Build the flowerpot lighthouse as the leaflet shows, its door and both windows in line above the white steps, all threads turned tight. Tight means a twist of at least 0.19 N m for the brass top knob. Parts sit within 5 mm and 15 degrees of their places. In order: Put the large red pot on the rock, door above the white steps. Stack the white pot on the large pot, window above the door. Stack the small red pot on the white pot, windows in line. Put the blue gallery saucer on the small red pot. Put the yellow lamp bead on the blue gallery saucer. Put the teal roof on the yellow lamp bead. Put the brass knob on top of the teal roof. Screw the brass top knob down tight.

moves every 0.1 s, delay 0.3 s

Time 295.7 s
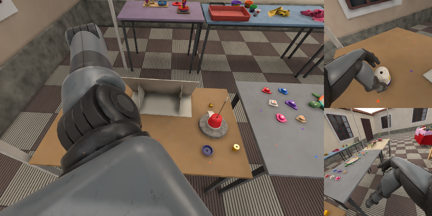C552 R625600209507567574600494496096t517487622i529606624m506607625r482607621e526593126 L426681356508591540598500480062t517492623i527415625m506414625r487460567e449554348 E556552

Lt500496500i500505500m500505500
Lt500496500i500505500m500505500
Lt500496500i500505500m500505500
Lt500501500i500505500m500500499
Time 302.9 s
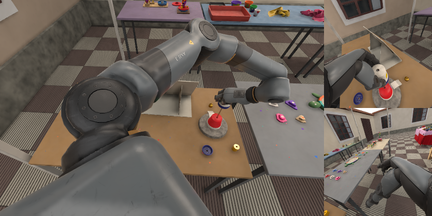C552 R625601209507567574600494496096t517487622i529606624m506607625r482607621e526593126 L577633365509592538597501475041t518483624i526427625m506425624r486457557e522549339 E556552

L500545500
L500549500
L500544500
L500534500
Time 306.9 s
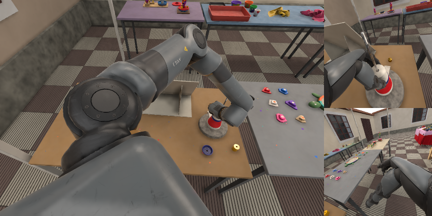C552 R625601209507567574600494496096t517487622i529606624m506607625r482607621e526593127 L577662365533592520550501413046t517486624i526424625m506423625r487460567e517553343 E556552

Lt503465491i499515496m500516495
Li499516496r500500497
Lt503467491i499518496m500518495r500500497
Lt503467491r500500497
Lr500500497
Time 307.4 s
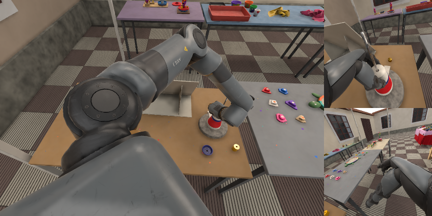C552 R625601209507567574600494496096t517487622i529606624m506607625r482607621e526593127 L577662365533592520550501413042t517484623i526426625m506424624r487460564e517553343 E556552

hold
Lt503466491m500517495r500499497
L500499500500499500500
L500499500500496500500
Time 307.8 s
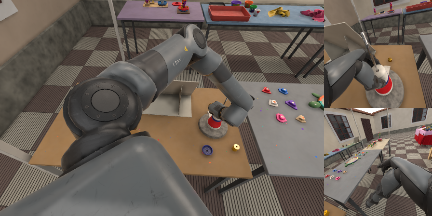C552 R625601209507567574600494496096t517487622i529606624m506607625r482607621e526593127 L577662365533592520550501413041t517484624i526427625m506425625r487460560e517553343 E556552

L501499500500490500500r500499498
L501499500500482500500
L501499499500476500500
L501499499500474500500
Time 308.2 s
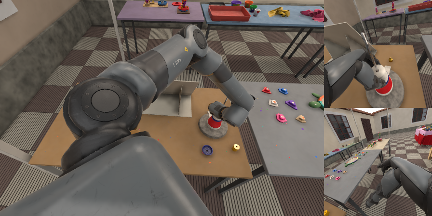C552 R625600209507567574600494496096t517487622i529606624m506607625r482607621e526593126 L577662365532592521554501416041t516484624i526427625m506425625r487459558e517553342 E556552

L501500499500474500500
L501500500500474500500
L501500500500475500500
L501500499500476500500
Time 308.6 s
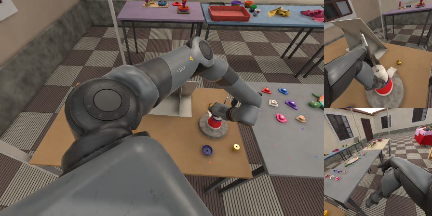C552 R625601209507567574600494496096t517487622i529606624m506607625r482607621e526593127 L577661365524592530577501436041t516484624i526427625m506425625r486458556e522559338 E556552

L500501499500483500500
L500502500500493500500
hold
L500501500
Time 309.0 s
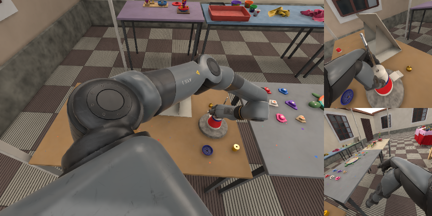C552 R625601209507567574600494496096t517487622i529606624m506607625r482607621e526593126 L577662365509592537596501474041t516484624i526427625m506425625r486458556e527567331 E556552

hold
hold
Lt503474494i499513497m500513496
L500500501t501491499i500504499m500505499
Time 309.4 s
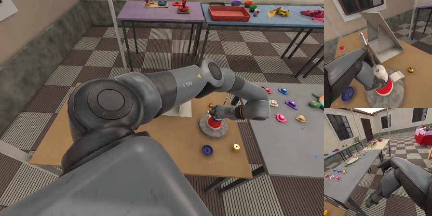C552 R625601209507567574600494496096t517487622i529606624m506607625r482607621e526593127 L577662365508592538597501477041t516484624i526427625m506425625r486458556e529569329 E556552

L500499501t500501500i500499500m500499500
L500496500t500501500i500499500m500499500
L500485498t500501500i500498500m500498500
L498473495500499500500t500501500i500498500m500498500
L494464486500498500500t500504500i501494500m500495500r500501502
L486463477500497500500t500508500i501490500m500490500r500501505
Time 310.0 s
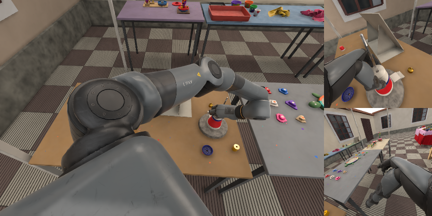C552 R625601209507567574600494496096t517487622i529606624m506607625r482607621e526593126 L577661364508592538597501476046t516486624i526425625m506423625r486458556e528568329 E556552

L470474473500495500500t500506500m500493500r500500506
L454489473500494500500r500501506
L446498476500494500500t501500500r500501505
L444502478500493501500r500501504
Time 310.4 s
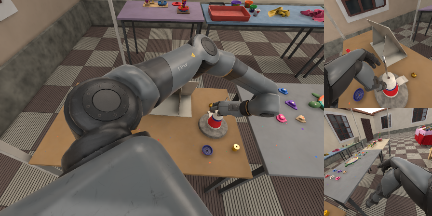C552 R625601209507567574600494496096t517487622i529606624m506607625r482607621e526593127 L574647359508592538598501479055t516490624i527419625m506418625r487459558e524557337 E556552

L443504478500493501500e470493515
L443504478499493501500e471492513
L443505479499493501500
L443506480500493501500
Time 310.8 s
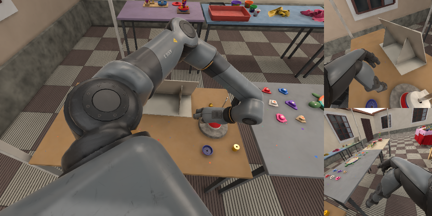C552 R625600209507567574600494496096t517487622i529606624m506607625r482607621e526593126 L549644347504592539599500489062t517493624i527414625m506414625r487460566e511551346 E556552

L442506480500493500500
L442507480500494500500
L443507481500494501500
L444507481500493501500
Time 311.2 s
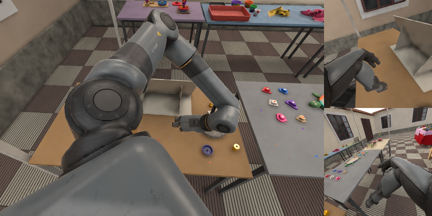C552 R625600209507567574600494496096t517487622i529606624m506607625r482607621e526593127 L524646338500592540600500499062t517493624i527414625m506414625r487460566e497548351 E556552

L444507481499493501500
L444508481499494500500
L444508482500494500500e476499500
L444509482500494501500e477500500
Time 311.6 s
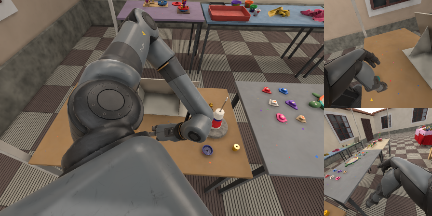C552 R625600209507567574600494496096t517487622i529606624m506607625r482607621e526593126 L499649329497592540600500508062t517493624i527414625m506414625r487460566e484548354 E556552

L445510482500494501500
L444512483500493500500
L445516485500493500500
L447521487500494501500
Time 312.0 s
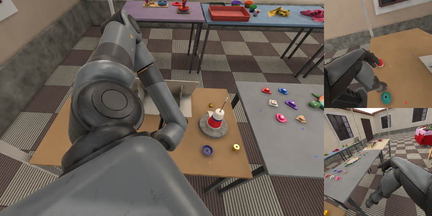C552 R625601209507567574600494496096t517487622i529606624m506607625r482607621e526593127 L473653321493592539599500517062t517493624i527414625m506414625r487460566e472549354 E556552

L455527493500495501500e483516496
L465532500500495500500
L477529504500496500500
L489521506499498500500
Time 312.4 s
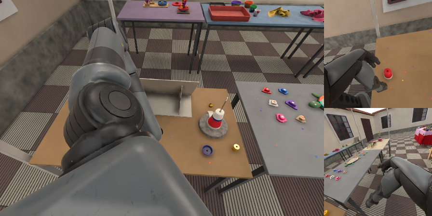C552 R625600209507567574600494496096t517487622i529606624m506607625r482607621e526593127 L450661315489592539596500526062t517493624i527414625m506414625r487460566e462553352 E556552

L497512505
L500505502
L500501500500499500500
hold
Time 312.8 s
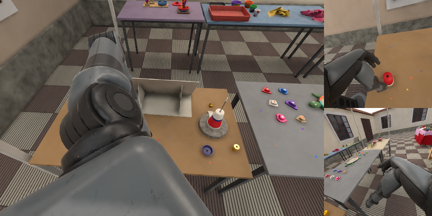C552 R625600209507567574600494496096t517487622i529606624m506607625r482607621e526593126 L441672316488592538595500531062t517493624i527414625m506414625r487460566e459560351 E556552

hold
hold
L499506504t500495500i500504500m500505500
L498512507
L498516508i500504500m500505500
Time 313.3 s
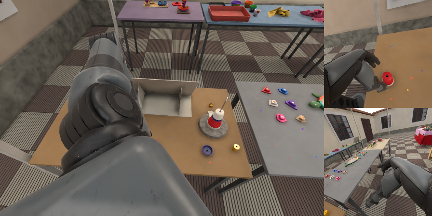C552 R625600209507567574600494496096t517487622i529606624m506607625r482607621e526593127 L441673316487592538595500532062t517493624i527414625m506414625r487460566e459560351 E556552

L497519508t500496500i500504500m500505500
L497519507t500496500i500505500m500506500
L498516506t500496500i500505500m500506500
L498511505t500496500i499506500m500506500
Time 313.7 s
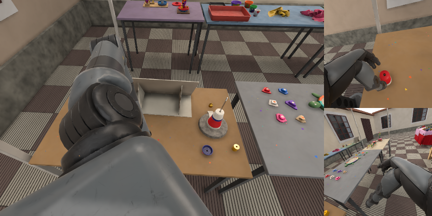C552 R625601209507567574600494496096t517487622i529606624m506607625r482607621e526593127 L440678319487592538595500532053t517488624i527418625m506419625r487460566e460563351 E556552

L499507503t499496500i499506500m500506500
Lt499496500i499506500m500506500
Lt500496500i499506500m500506500
Lt500501500i499506500m500501500
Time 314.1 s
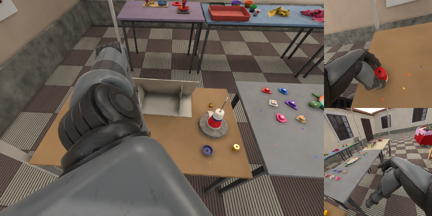C552 R625600209507567574600494496096t517487622i529606624m506607625r482607621e526593126 L439684321487592538595500532044t517484624i526423625m506425625r487460566e462568350 E556552

Lt500501500i499507500
Lt500498499i500502499m500502499
Lt501486498i500505498m500507498r500500499
Lt502478496i499508498m500510497r500500497
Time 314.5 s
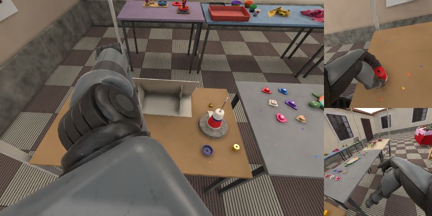C552 R625601209507567574600494496096t517487622i529606624m506607625r482607621e526593127 L439686322487592538595500532034t517482624i525432625m506431625r487460566e462568350 E556552

Lt501481497i499507498m500508497
Lt501480496i499509498m500510497r500500497
Lm500510496r500500497
Lt502480495i499509497r500500497
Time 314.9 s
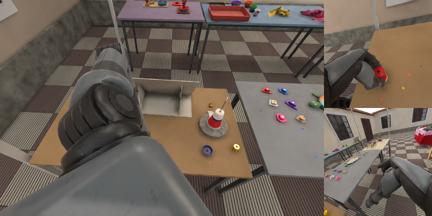C552 R625601209507567574600494496096t517487622i529606624m506607625r482607621e526593126 L439686322487592538595500532031t517481624i525433625m506432625r487460565e462568350 E556552

L500498501r500500497
L502487501500502500500
L504473501500504500500r500499497
L511461503500507500500
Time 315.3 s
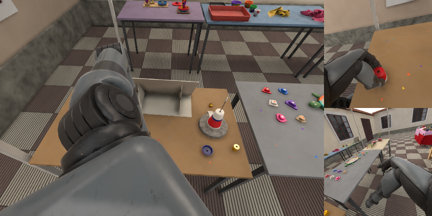C552 R625601209507567574600494496096t517487622i529606624m506607625r482607621e526593127 L439686322487592538595500532031t516480624i525434625m506432625r487460561e462568350 E556552

L518453505500510500500t503477495i499511497m500512496e493463502
L526451507501513500500t503475494i499512497m500513495r500499499e492464501
L533452509501516500500t503473493
L538457512501517501500r500499499
